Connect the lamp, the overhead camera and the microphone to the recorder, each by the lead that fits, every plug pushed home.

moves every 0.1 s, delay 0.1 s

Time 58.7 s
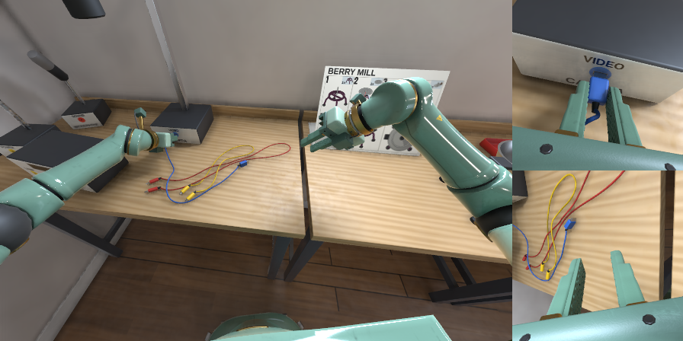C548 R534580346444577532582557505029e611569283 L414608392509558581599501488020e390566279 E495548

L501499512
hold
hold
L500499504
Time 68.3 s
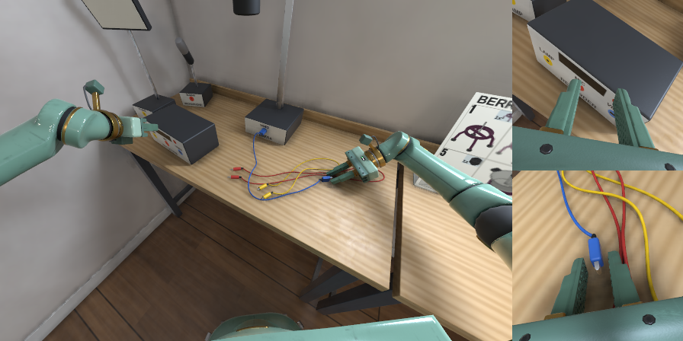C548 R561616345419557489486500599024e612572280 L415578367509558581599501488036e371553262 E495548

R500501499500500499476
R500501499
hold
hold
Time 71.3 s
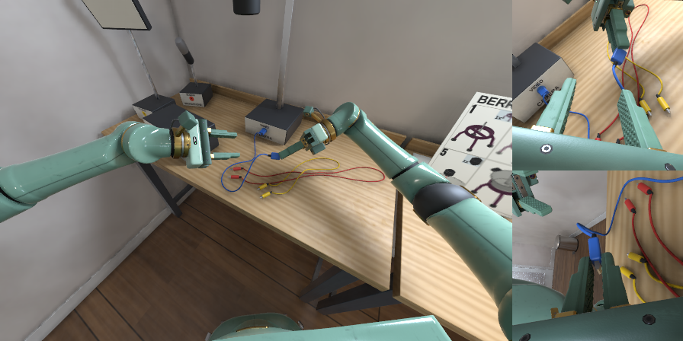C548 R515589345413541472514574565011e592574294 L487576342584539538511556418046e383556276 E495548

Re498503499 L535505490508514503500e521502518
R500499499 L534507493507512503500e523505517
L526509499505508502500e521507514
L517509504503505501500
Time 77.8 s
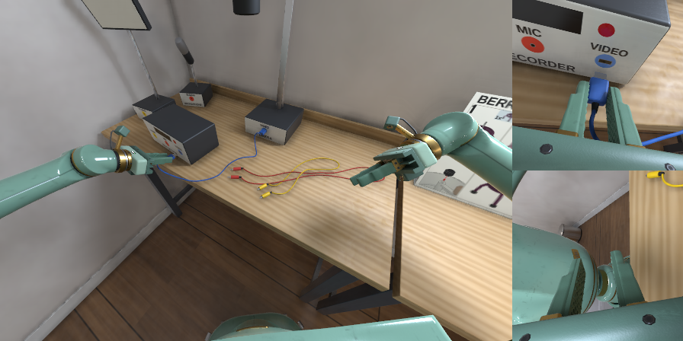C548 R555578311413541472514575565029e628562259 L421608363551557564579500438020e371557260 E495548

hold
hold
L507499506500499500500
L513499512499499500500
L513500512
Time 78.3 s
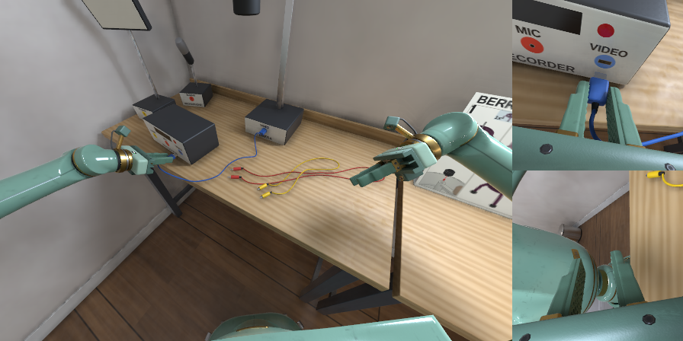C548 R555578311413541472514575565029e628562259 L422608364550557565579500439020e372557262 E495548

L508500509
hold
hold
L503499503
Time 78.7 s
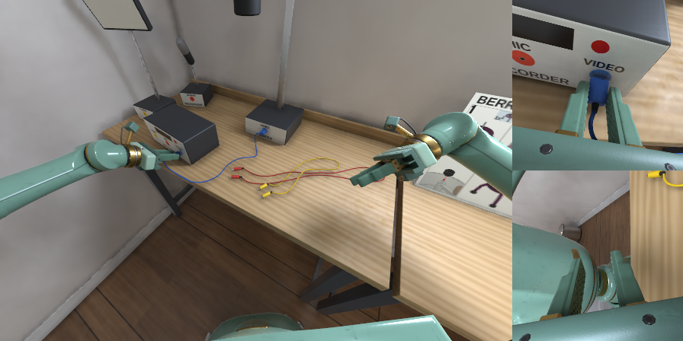C548 R555578311413541472514575565029e628562260 L425608367550558564579499439020e375557266 E495548

hold
hold
L505499505
L506499507501500500500
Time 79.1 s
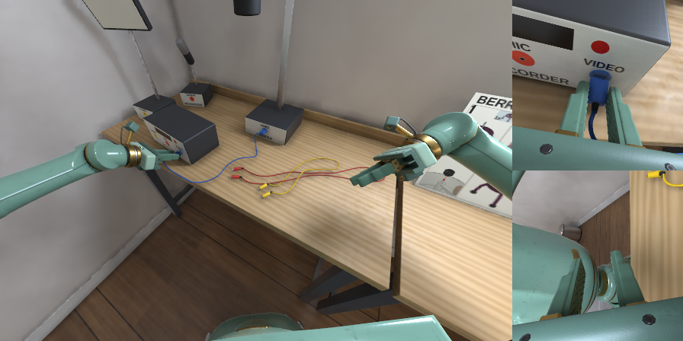C548 R555578311413541472514575565029e628562259 L425608367550559564579499439020e375557266 E495548

L507500508
L507500508
hold
hold
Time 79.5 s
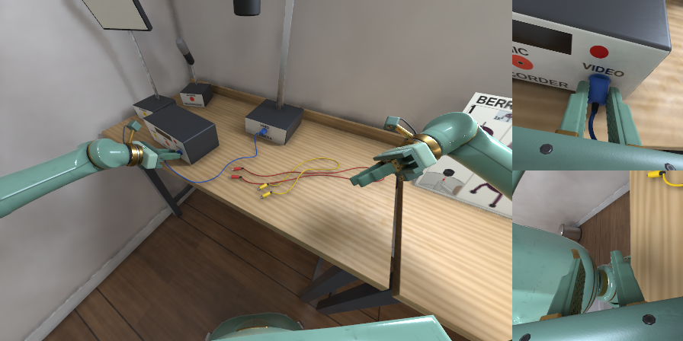C548 R555578311413541472514575565029e628562260 L426608368549559564579500439020e375557267 E495548

L504500504
L502500502
hold
hold
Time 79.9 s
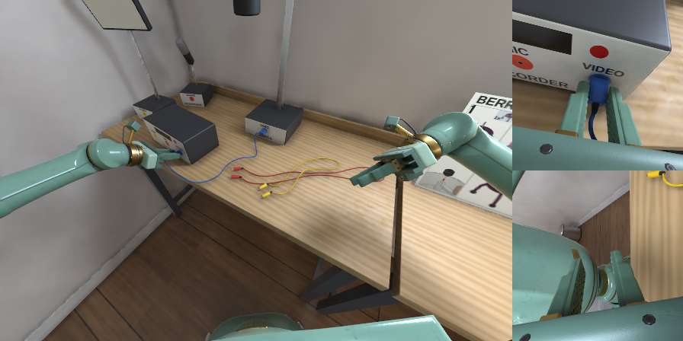C548 R555578311413541472514575565029e628562259 L426608368549559564579500439020e375557266 E495548

hold
L503499502501500500516
hold
hold
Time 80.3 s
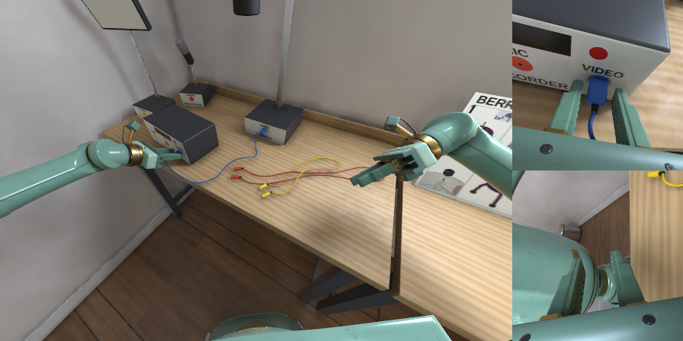C548 R555578311413541472514575565029e628562259 L426607368549558564579500439036e375557266 E495548

hold
R494501503502499499500 L497497496
R485505509504498499500 L493492490
R475510517507497498513 L488486484
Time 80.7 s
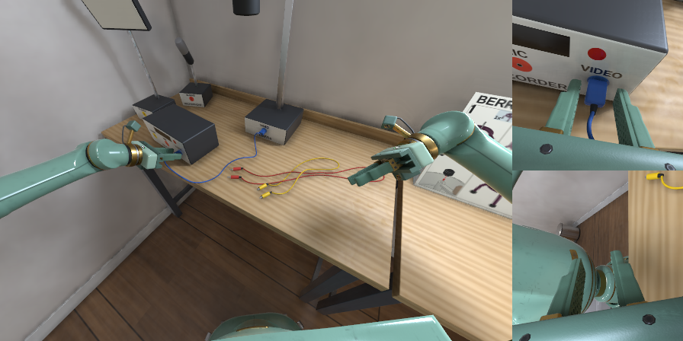C548 R553578313414542472514573567029e627563260 L425607367549558565579500439036e375557266 E495548

R465514523510496497500 L484481479
R459515527512495496500 L485481474
R458515529513495495500 L490484470498501500500
R458515530514496495500 L497488467
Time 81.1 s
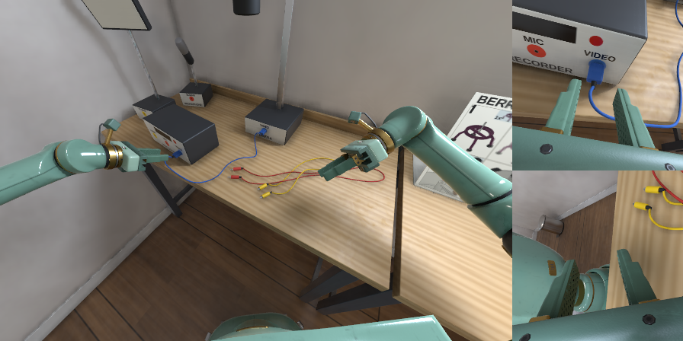C548 R537584323418550472512562578042e617571273 L419599357549558565579500439036e368552257 E495548

R458514530514496495500 L505493464
R458514529514495494500 L508498466
R458513530515495494500 L507501473501500499500
R457514531515496493500 L505502483
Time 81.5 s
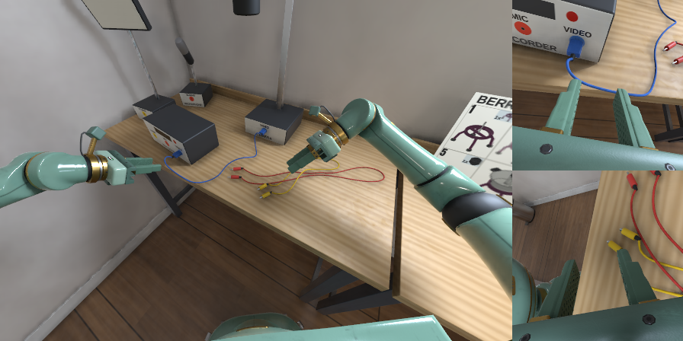C548 R519591336425562477509544590042e602573288 L420597343549559564579500439036e363547245 E495548

R457514531516496493500 L503501492
R458514530516496492500
R459514530515496492500
R461515528515496492500
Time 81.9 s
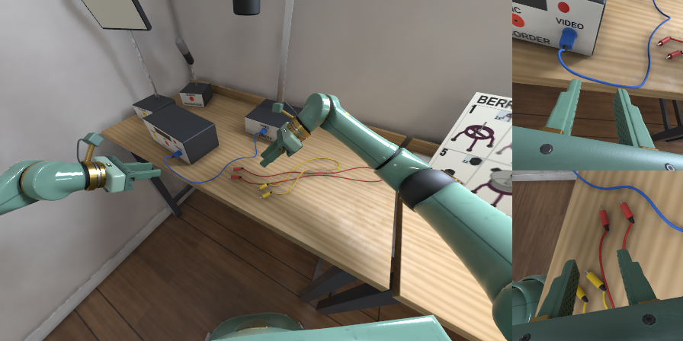C548 R500597349434574487505522597042e585570300 L421597340549558564579500439036e362547242 E495548

R465517525514496493500
R473519520512497494500
R484519512509498496500
R493514506505499498500
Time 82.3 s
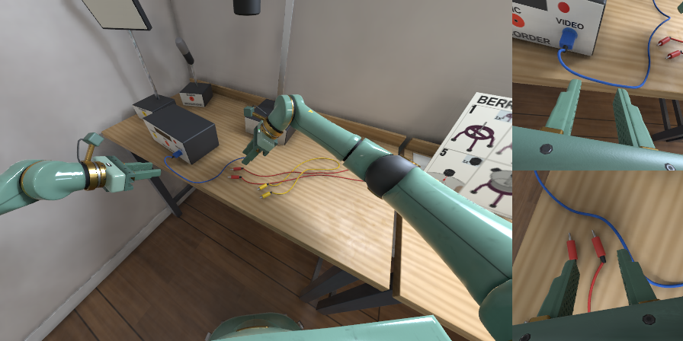C548 R486605359442581497500503600042e568566306 L421597340550558564579500439036e362547242 E495548

R498506502
R499501500501500500500
hold
hold
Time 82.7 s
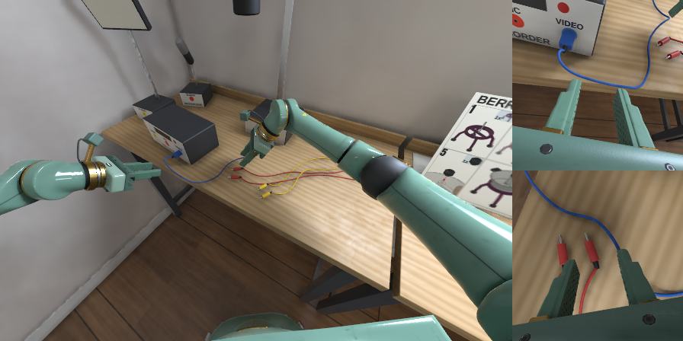C548 R485607360443582499499500600042e565567306 L421597340550558564579500439036e362547242 E495548

hold
R496506498500496500488
R491512495500491500500
R488514494500489500500
R489513494500490500500
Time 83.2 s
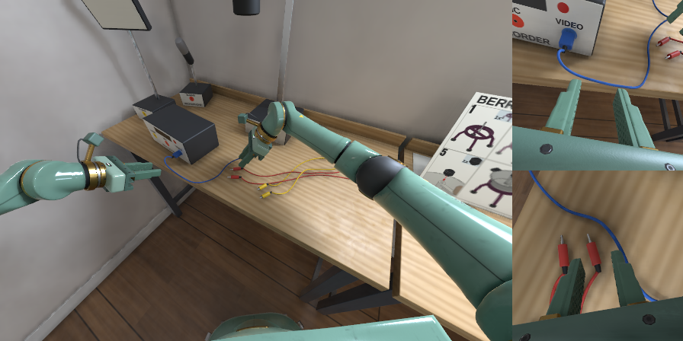C548 R483610359443582496493500600030e562567307 L421597340550558564579500439036e362547242 E495548

R494512497500494500500
R498511499
R500508499
R501505500
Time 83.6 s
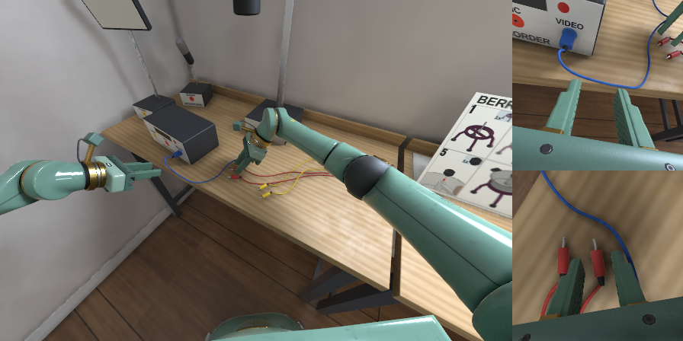C548 R480616358443582490483500598030e556567307 L421597340550558564579500439036e362547242 E495548

R501503500
hold
hold
R500502500500500500470
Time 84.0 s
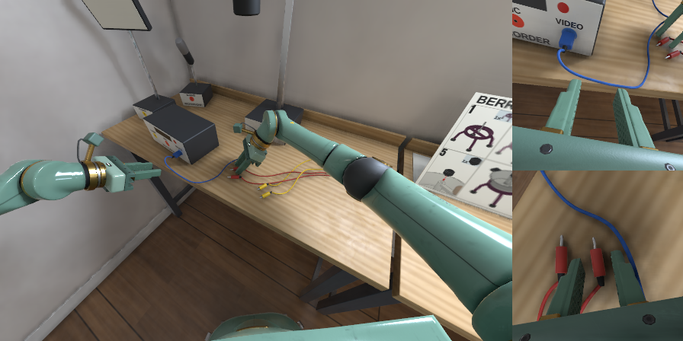C548 R480617358443582490483500599030e556568307 L421597340550558564579500439036e362547242 E495548

hold
R500502499
hold
hold
hold
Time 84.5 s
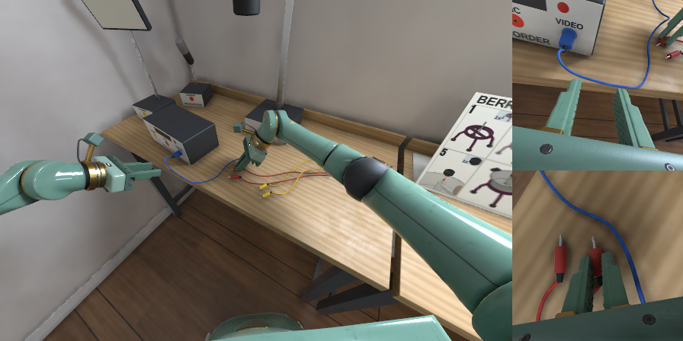C548 R480617358443582490483500599011e556568306 L421597340550558564579500439036e362547242 E495548

R500495499499504501500 L500491494500501500500
R501488500497508502500e509506497 L500481488
R504482501496512504500 L502473480499500501500
R506481502495515505500 L503469475
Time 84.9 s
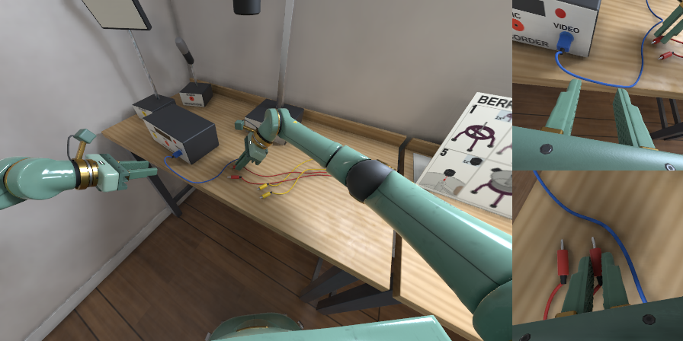C548 R480613358440580493491502600011e558569306 L421592337550558564579500439036e362545239 E495548

R509483503494516505500 L504467474500501500500
R512487504494516505500 L504469476
R514490505494516505500 L503475480501500499500
R516492506493516505500 L502482485
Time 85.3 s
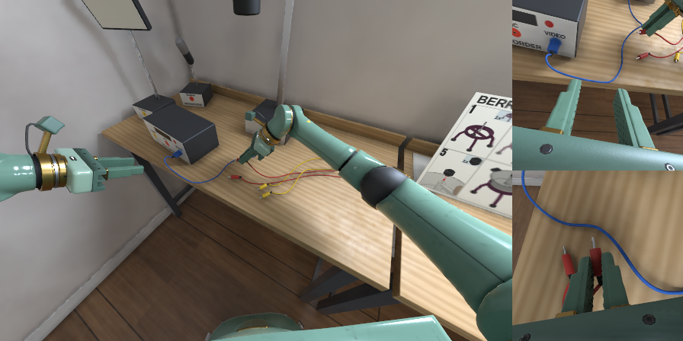C548 R484607360434575502515511598011e566572304 L423578326550559564579500439036e360539229 E495548

R518492508493515505500 L501490492
R520492509494515505500
R522492510494516505500
R524490512493516505500
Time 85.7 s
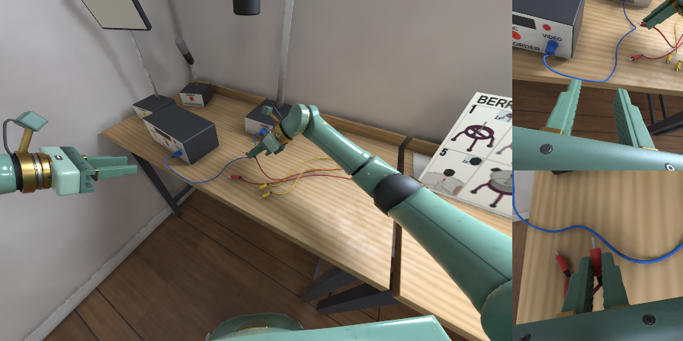C548 R493603364430571511537523590011e574575301 L423575323550558564579500439036e360537225 E495548

R525487514493516505500 L500499499
R525485515494516504500
R526481517494515504500
R526478518495514504500
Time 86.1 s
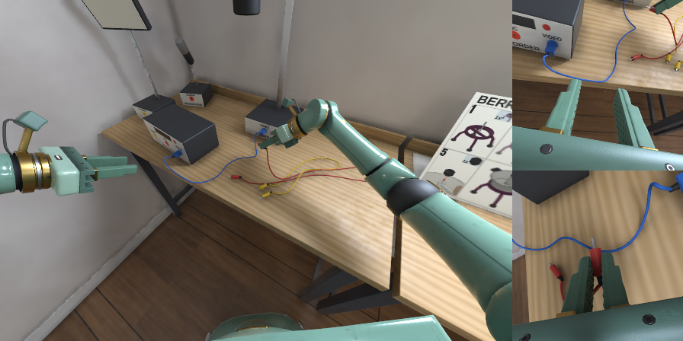C548 R504598370429567521555535576011e581576299 L423575323550558564579500439036e360537225 E495548

R521479516496512503500e506495501
R516483512497509502500e503496501
R508490506499505501500
R503495502
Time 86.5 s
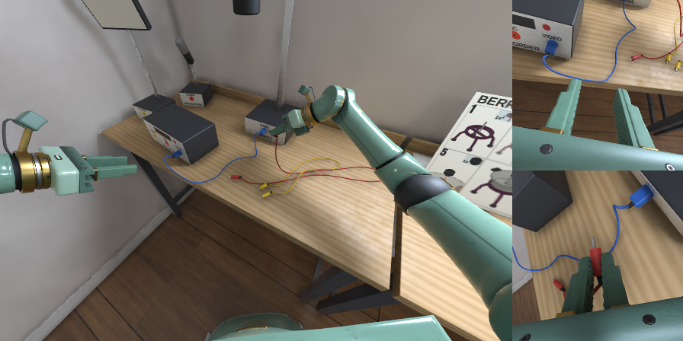C548 R512590376430566529565541564011e584573299 L423575323550558564579500439036e360537225 E495548

R500499500
hold
hold
hold
Re506493501
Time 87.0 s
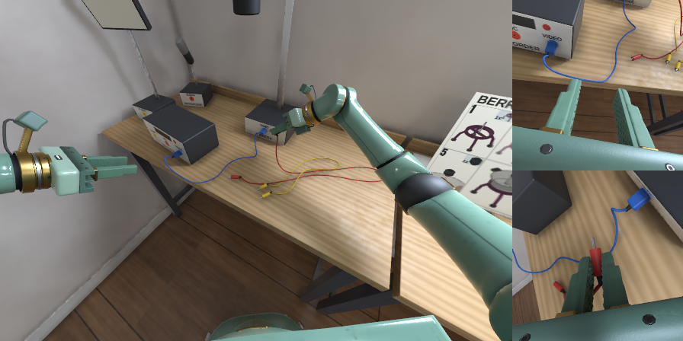C548 R512589377430565529565541564011e584573299 L423575323550558564579500439036e360537225 E495548

Re511486503
R501499500e513483503
R501499500e512483503
Re511483503
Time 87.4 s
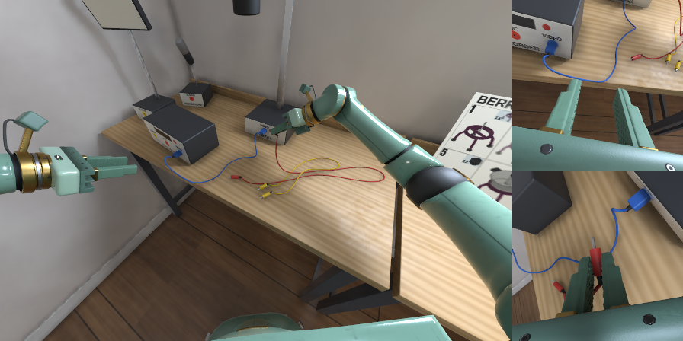C548 R512589377430566529565541564011e588568300 L423575323550558564579500439036e360537225 E495548

hold
hold
hold
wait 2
B501502500
